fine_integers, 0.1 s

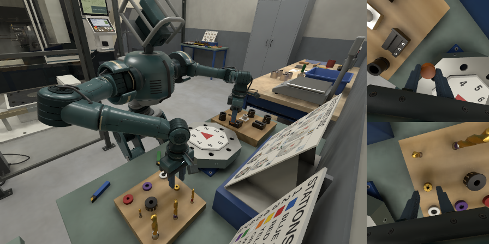R 442 -280 872, 0 0 -100, -13 -99 0, 36. L 449 164 937, -1 0 -100, 37 -93 0, 31. Base. Camera 687 -593 1350, -51 69 -51, 79 61 4
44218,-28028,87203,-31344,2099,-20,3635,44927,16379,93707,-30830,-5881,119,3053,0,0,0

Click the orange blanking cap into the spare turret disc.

44198,-28075,87191,-31335,2100,-10,3636,47314,11011,93268,-30860,-5943,13,1,-21,-7,0
